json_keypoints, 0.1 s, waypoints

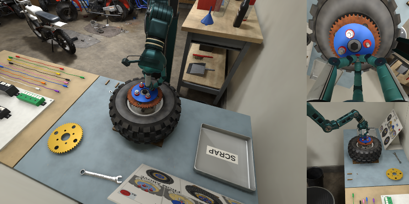R 588 84 218, 0 0 -100, -99 14 0, 7, tips 0 -12 152, 10 6 151, -10 6 152. Base. Camera 995 174 615, -63 -13 -77, -22 98 1
{"arm": {"points": [587.8, 84.1, 338.5, 601.0, 81.7, 218.5, 574.1, 85.4, 218.5], "thumb": [0.0, -12.1, 151.8], "index": [10.0, 5.8, 151.4], "middle": [-10.3, 5.9, 151.8]}, "base": [0.0, 0.0, 0.000]}

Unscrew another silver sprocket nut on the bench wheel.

{"arm": {"points": [586.7, 84.2, 338.7, 597.0, 83.8, 218.8, 577.0, 84.8, 218.7], "thumb": [0.0, 2.5, 143.8], "index": [-8.2, -4.1, 139.5], "middle": [9.1, -5.5, 138.8]}, "base": [-0.1, 0.0, 0.000]}
